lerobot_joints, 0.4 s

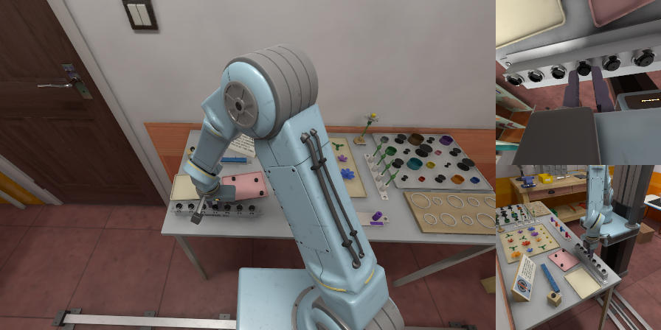R joints -37 35 10 121 -22 28 52, 367 309 66, 1 1 -100, -1 -100 -1, 18. Torso joints 495. Base. Camera 16 187 697, 63 1 -77, 2 -100 0
{"j1.pos": -37.2, "j2.pos": 35.4, "j3.pos": 10.3, "j4.pos": 120.6, "j5.pos": -21.8, "j6.pos": 28.1, "j7.pos": 52.2, "grip.pos": 25, "t1.pos": 495.2, "forward.pos": 0.0, "left.pos": 0.0, "turn_left.pos": 0.0}

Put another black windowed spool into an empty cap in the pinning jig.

{"j1.pos": -28.0, "j2.pos": 36.4, "j3.pos": 15.3, "j4.pos": 115.8, "j5.pos": -26.6, "j6.pos": 34.0, "j7.pos": 34.8, "grip.pos": 25, "t1.pos": 495.1, "forward.pos": 0.0, "left.pos": 0.0, "turn_left.pos": 0.0}
